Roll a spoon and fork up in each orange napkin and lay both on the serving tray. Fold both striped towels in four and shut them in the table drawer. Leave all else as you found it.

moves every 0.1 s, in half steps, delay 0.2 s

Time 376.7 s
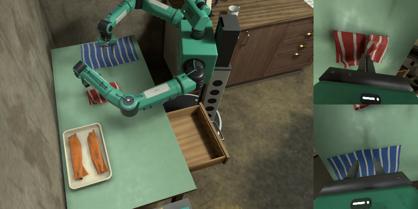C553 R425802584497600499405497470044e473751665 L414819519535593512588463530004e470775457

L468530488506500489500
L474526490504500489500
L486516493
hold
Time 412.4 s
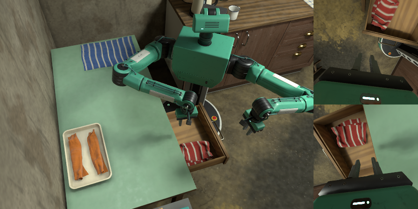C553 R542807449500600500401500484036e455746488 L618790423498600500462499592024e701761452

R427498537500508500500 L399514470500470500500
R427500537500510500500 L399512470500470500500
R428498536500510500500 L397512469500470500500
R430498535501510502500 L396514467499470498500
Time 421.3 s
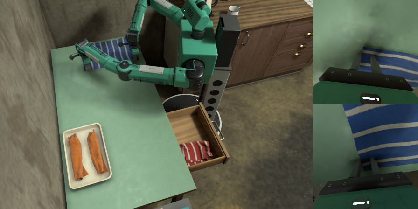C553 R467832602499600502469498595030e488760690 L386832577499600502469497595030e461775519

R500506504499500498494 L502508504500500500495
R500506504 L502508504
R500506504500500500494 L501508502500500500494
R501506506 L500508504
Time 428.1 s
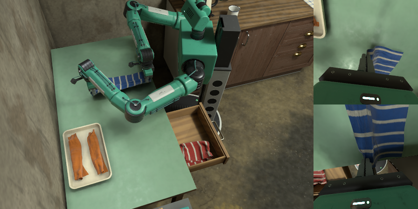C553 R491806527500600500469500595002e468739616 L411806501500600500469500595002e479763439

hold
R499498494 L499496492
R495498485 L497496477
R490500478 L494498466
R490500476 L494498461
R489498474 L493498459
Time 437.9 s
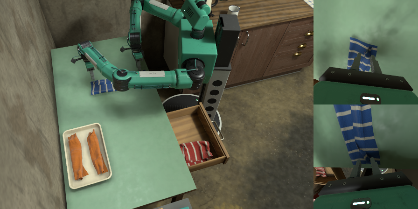C553 R478816559506598481470520593034e471752661 L404816537505598481470520593034e462760477

R515516430528500509500 L540514441530498509500e546526381
R512522442526500510500 L534522452527498508500e546532401
R507528457516500506500 L524528465518500505500
R506530473 L517530479
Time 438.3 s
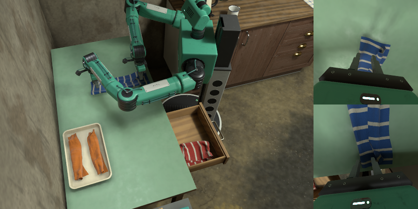C553 R480820544499600503469497595034e466745631 L411820524499600503469497595034e471764451

R503530492 L510530493
R503528501 L504528500
R503516501 L503516501
hold
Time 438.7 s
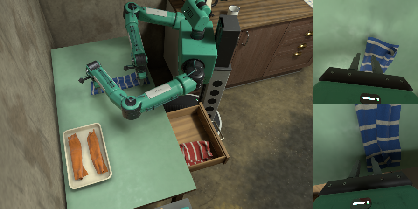C553 R481826540499600506469494595034e465749625 L413826521498600506469494595034e474768447

R503498501
hold
hold
hold
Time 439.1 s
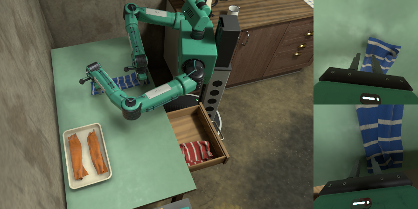C553 R481827540498600506469494595034e465749625 L414827521498600506469494595034e474768446

R501498502 L499498503
R500498504 L498498505
hold
hold
hold
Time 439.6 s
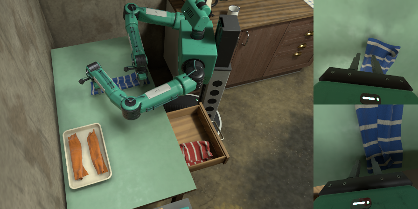C553 R481827540498600505469494595034e465749626 L413827522498600506469494595034e474768447

R501512508501504502500 L501510508500504500500
R502522514501506502500 L499522513500506500500
R501522513500506500500 L499522512500506500500
R501516508 L498514505
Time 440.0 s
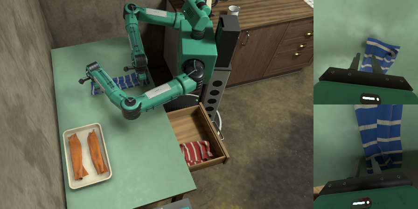C553 R481828541498600506471494595034e465750626 L413829523498600506471494596034e473769448

R502512504 L501510502
R503510501500500500497 L503510501500500500497
R501506502
R501502502501500502496 L502502504503500501495
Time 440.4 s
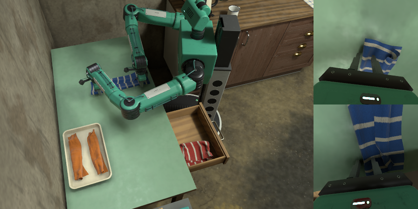C553 R481832542499600506473494596033e464752626 L412832524498600506473494596034e473771449

R500502504503500501500 L501502506
R501502506503500501496 L501502506503500501495
R499502507503500501500 L500502509504500500500
R500502509503500501494e500492496 L500502509504500500492
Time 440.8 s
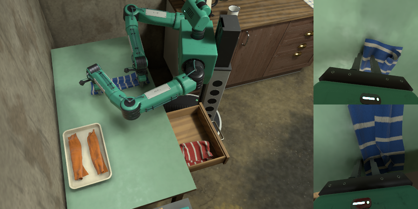C553 R481832542498600507473493596023e464752626 L412832523498600507473493596023e473771449

R498502510505500502500e500492491 L500502511504500500500
R498502510505500502492 L500502511503500503495
R500502509 L500502509505500502500
R500502509504500500497 L500502509504500500496
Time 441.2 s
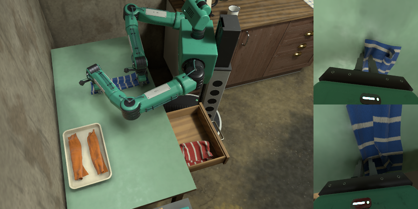C553 R480832543497600509473491596010e464751625 L412832525498600509473491596011e473771449

R499502512505500502500 L500502509504500500500
R500502509503498503497 L501502508503500501497
R501502506503500501500 L501502506503500501500
R501502506503500501500 L501502506503500501500
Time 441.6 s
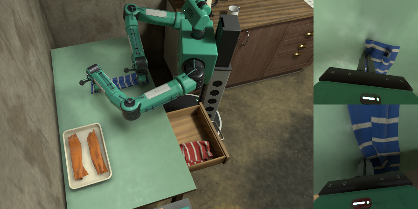C553 R480832544497599511473488596002e465750625 L412832526497599511473488595002e473772448

R501502506503500501500 L500502504
R501502506 L500502504503500501500
R501502506
hold
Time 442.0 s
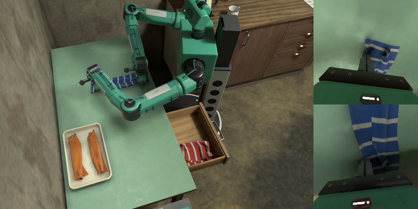C553 R480832545496599513473487595002e465750625 L412832526496599513473487595002e473772448

hold
R501490506 L500490504497500499500
R501478506497500499500 L501478506
R501468506495500498500 L499466507496500500500
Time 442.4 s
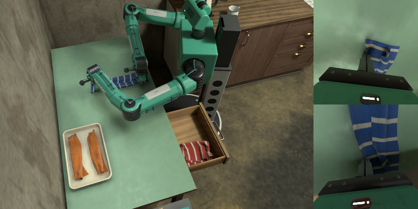C553 R480832545496599513473486595002e465749625 L412832527496599513473487595002e473772449

R500464509495500498500 L499462507495500498500
R498456514496500500500 L497454512495500498500
R494450520495498498500 L493450518495500498500
R490442526495498498500 L490442522493498499500
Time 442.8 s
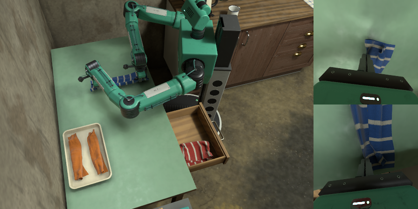C553 R479825547497599510473490596002e466746630 L411825528498599510473490596002e471769451

R486438528492498497500e513474553 L489438525493498499500e481462541
R488438527493498499500 L488438523493498499500
R492442526495498498500 L490440522493500499500
R491446519496500500500 L492446517
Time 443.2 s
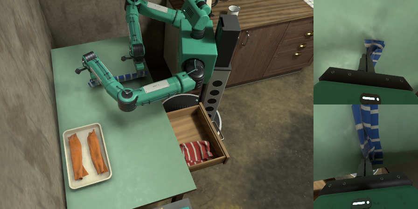C553 R476814552499600505471495596002e467742638 L408814532499600506471494596002e469763456

R491450515497500499500 L492448512496500500500
R492450512497500499500 L492448508
R494450511497500499500 L494448507497500499500
R493450510496500500500 L494450507497500499500
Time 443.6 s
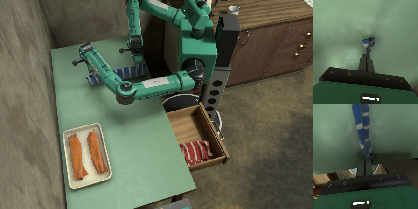C553 R474802556499600502471498596002e470737647 L406802535499600502471498596002e466756464

R495454509497500499500 L494456507496500500500e496470526
R496470506 L497470503e498480516
hold
hold
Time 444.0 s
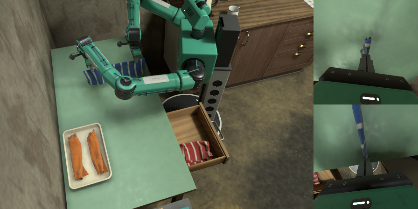C553 R473793558500600500471500596002e472734650 L405793537500600500471500596002e466751467

hold
hold
hold
hold
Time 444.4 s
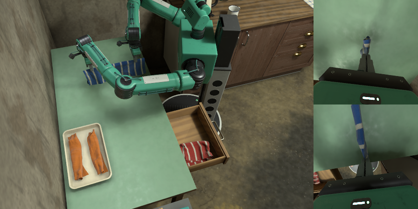C553 R473793557500600501471499596002e472734650 L405793536500600500471500596002e466751467

hold
hold
hold
hold
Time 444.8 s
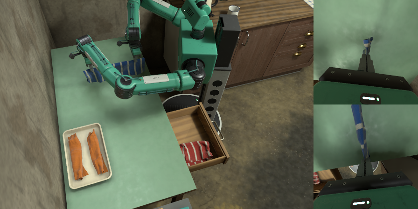C553 R473793557500600500471499596002e472734650 L405793537500600500471500596002e466751467

hold
hold
hold
hold
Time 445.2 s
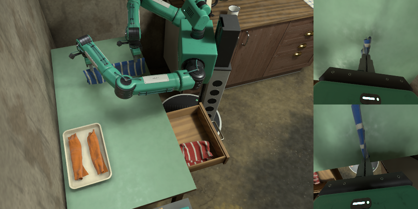C553 R473793557500600500471499596002e472734650 L405793537500600500471500596002e466751467

hold
hold
R507516482505500502500 L508516479505498502500
R513532459510498502500e485498437 L515532459511498504500
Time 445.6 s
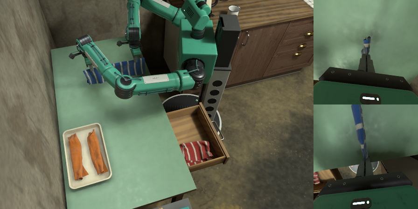C553 R473793557500600500471499596002e472734650 L405793536500600500471500596002e466751467

R516540447513496505500 L517540444514498502500
R515538450513498505500 L516538447514498502500
R514540457513500505500 L516538456514498502500
R514538461512500503500 L514538461513498505500
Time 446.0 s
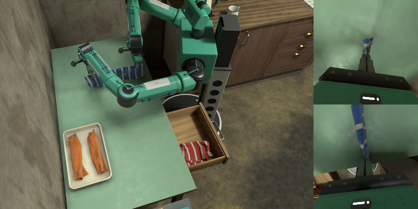C553 R475801548497600509469490595002e470733635 L407801527497600509470491595002e471757454

R514538461513498505500 L514538461513500505500
R514538461513500505500 L514538461515500504500
R513538464513500505500 L512538462515500504500
R511536467513500505500 L511536465513500505500e533524455
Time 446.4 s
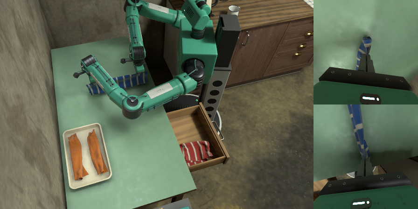C553 R477809540494598519470480593002e468735619 L410809518494598519470480593002e478764441

R511536471511500504500 L512534468511500504500
R513536470511500504500 L513534470511500504500
R512536473511500504500 L511536471511500504500
R511536471511500504500e511516436 L510536469512498503500
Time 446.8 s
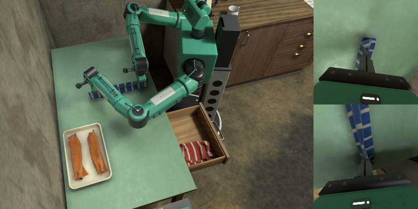C553 R480817533491596528471471591002e469739605 L412817511491596527471471591002e485769432

R510534474511500504500 L511532471512500503500
R510530474511498504500 L511530475511500504500
R510526478508498503500 L510526478508500503500
R509522481506500504500 L507522482508500503500
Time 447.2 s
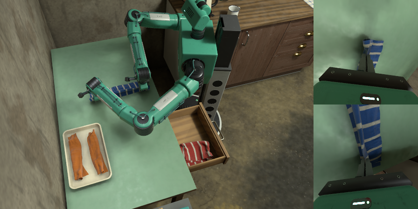C553 R481825526489593535471463588002e472742593 L414825505489593535471463588002e492774426

R508518483506500504500 L506516484508500503500
R507516486505500502500 L507514486505500502500
R505508491 L505508491
R504502498
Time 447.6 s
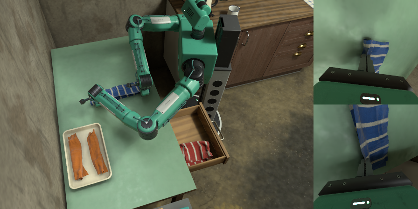C553 R483829522487591540472458586002e474745586 L415829501487591540472458586002e496777422

R502498504500500500500
L503498501
hold
hold
